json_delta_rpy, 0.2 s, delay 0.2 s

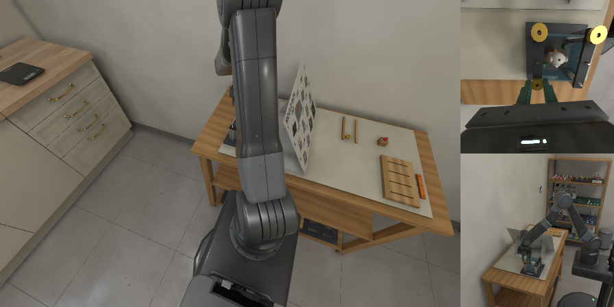R 525 216 123, 0 0 -100, -99 -10 0, 23. Base. Camera -101 27 728, 53 20 -82, 35 -94 0

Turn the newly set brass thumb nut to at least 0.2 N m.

{"arm": {"position": {"x": 0.0, "y": 0.3, "z": 0.0}, "rotation": {"roll": 0.0, "pitch": 0.0, "yaw": -16.0}, "grip": 0.00}}
